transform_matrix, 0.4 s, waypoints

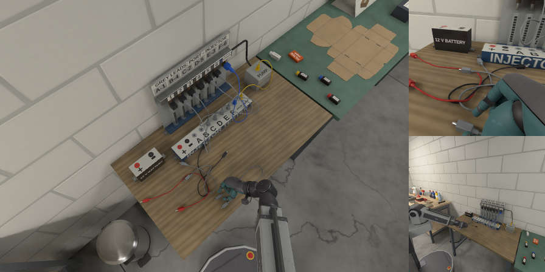R 514 -132 817, -5 57 -82, 100 10 1, 10, tips 15 27 122, 15 68 123, 6 36 86, -9 31 78, -18 32 70. Base. Camera 339 40 1949, 38 -20 -90, -50 -87 -2
matrix: -0.083 0.995 -0.050 0.514 0.815 0.097 0.571 -0.132 0.573 0.007 -0.819 0.817; gripper: 0.010; thumb: 0.015 0.027 0.122; index: 0.015 0.068 0.123; middle: 0.006 0.036 0.086; ring: -0.009 0.031 0.078; little: -0.018 0.032 0.070
base: 0.000 0.000 0.000

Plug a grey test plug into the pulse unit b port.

matrix: -0.075 0.996 -0.042 0.512 0.821 0.086 0.565 -0.122 0.566 0.008 -0.824 0.796; gripper: 0.009; index: 0.015 0.067 0.123; middle: 0.006 0.036 0.087; ring: -0.009 0.031 0.077; little: -0.018 0.033 0.070
